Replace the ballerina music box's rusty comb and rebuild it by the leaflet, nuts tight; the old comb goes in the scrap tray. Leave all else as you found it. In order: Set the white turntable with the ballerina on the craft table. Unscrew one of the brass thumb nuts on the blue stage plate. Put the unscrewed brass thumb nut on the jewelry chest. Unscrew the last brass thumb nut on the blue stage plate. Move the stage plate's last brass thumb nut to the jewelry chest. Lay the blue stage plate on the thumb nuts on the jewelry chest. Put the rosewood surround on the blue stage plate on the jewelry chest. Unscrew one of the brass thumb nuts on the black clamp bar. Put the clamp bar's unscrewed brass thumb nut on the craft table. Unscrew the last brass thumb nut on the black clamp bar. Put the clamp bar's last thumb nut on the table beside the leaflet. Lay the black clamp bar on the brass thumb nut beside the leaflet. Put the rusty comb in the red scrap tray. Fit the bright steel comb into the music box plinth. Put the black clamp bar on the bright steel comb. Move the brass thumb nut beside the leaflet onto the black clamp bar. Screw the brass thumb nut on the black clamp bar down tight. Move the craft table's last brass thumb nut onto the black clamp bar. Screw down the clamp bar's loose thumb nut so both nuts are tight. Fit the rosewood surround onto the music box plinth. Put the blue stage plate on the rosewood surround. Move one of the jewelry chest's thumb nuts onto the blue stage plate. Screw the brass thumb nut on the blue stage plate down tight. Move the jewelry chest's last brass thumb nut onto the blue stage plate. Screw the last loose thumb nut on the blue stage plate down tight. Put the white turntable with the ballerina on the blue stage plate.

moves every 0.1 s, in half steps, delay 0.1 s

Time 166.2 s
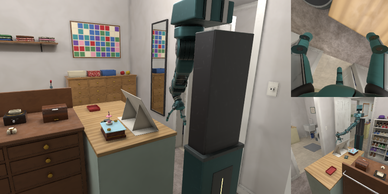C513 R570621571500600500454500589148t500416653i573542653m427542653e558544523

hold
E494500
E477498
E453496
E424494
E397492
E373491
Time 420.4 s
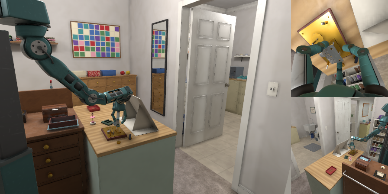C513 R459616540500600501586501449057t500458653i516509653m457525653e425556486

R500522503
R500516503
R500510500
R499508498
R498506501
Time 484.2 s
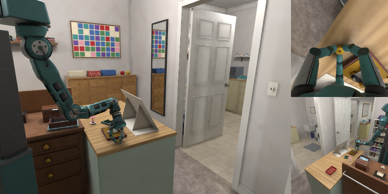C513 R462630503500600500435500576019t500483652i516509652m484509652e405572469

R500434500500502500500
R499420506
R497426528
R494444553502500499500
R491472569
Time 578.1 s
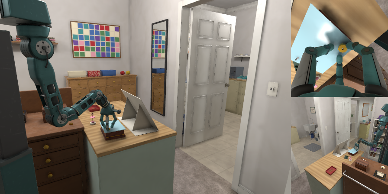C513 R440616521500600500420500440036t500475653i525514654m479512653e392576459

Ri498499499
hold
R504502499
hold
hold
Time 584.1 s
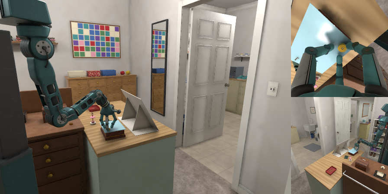C513 R440616521500600500420500440035t500475652i524514653m479512652e391576459

R513502469
R536502458
R539504453
R527504483
R521498526
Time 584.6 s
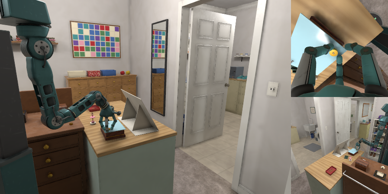C513 R444616513500600500420500440034t500474653i522513652m478513652e389577454

R519498552
R520500556m502499500
R498502532m505497499
R468500505
R447498489m501499500
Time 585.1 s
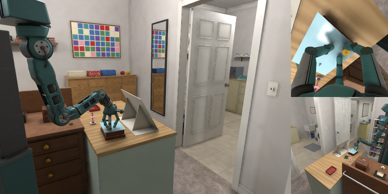C513 R446616523500600499420500440034t500475653i523513653m478513653e394576461

R442500488
R472500481
R512500470
R534502460
R538506454
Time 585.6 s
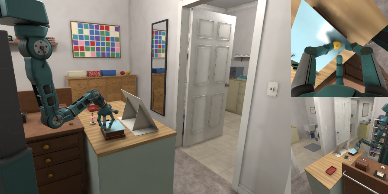C513 R440615518501600501420501440034t500474653i522513652m478513653e389577455

R529506482
R521500526
R519498552
R521498558
R499502534m505497498
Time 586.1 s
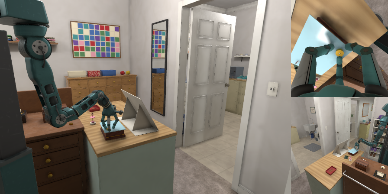C513 R446616520500600500420500440036t500475652i522513652m475514654e393576458

R468502505
R447498489m501500500
R442498488
R472498481
R512502470
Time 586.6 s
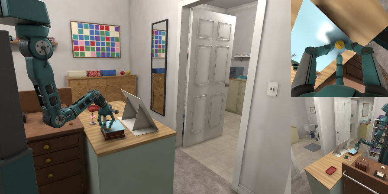C513 R438616520500600500420500440034t500475652i523513653m478512653e390577457

R534504460
R536506453
R518508488
R501504533
R493502536
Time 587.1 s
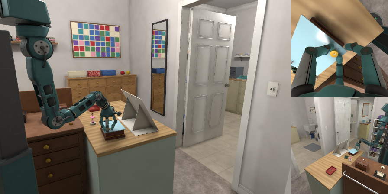C513 R444616515500600500420500440033t500475652i522513652m478512653e389577454

hold
hold
R502500499
hold
R497500503
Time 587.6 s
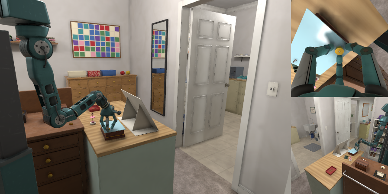C513 R443617519500600500420500440033t500475652i522513652m478512653e391577457

R493500508
hold
hold
hold
hold
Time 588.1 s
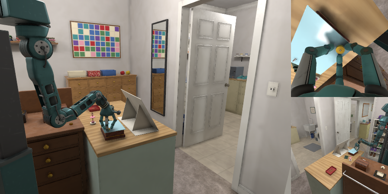C513 R442617520500600500420500440033t500475652i522513652m478512653e391576457

hold
hold
R501500504
hold
hold
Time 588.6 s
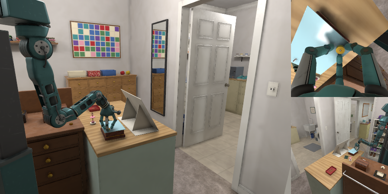C513 R442617520500600500420500440033t500475652i522513652m478512653e391576458

R502500499
hold
Rt500503500i498499500m503498500
Rt500505500i496498500m505497500
Rt500505500i496498500
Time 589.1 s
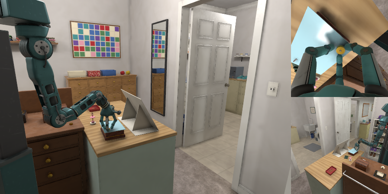C513 R443617520500600500420500440031t500476652i521512652m480512653e391576458

Rt500505500i496498500m505497500
Rt500505500i499500500m505497500
Rt500505500m505497500
Rt500505500m503498500
Rt500502499i495497498m504497498
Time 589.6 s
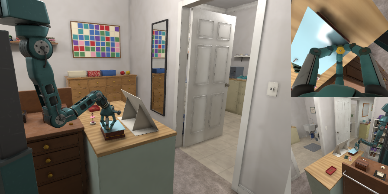C513 R443617520500600500420500440021t500483653i519511653m485508654e391576458

Rt500506496i489494495m509495494
Rt500509494i484491492m514492491
Rt500508496i486492494m512493493
Rt500506497i489494495m510495495
Rm509495495
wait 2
R500500500500528500500
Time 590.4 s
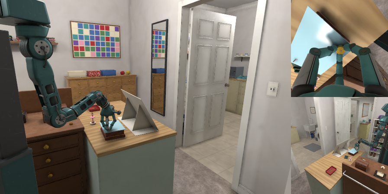C513 R443617520500600500420500440018t500484652i518510652m487508652e391576458

R500500500500558500500
R500498500500568500500
R498498501500568500500
R497500500500568500500t500508497i488493495m511495495
R497500500500570500500t500509496i487492493m512494493
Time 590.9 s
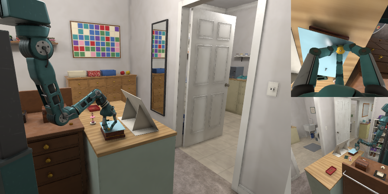C513 R443617520500600500401500488018t500484652i518510652m487508652e392576462

R497498500498570501500t500510496i485491493m513493493
R496500501498570501500t500510495m513493493
R496500501498568501500i486491493m513493493
R496498501500564500500m513494493
R496498501500540500500
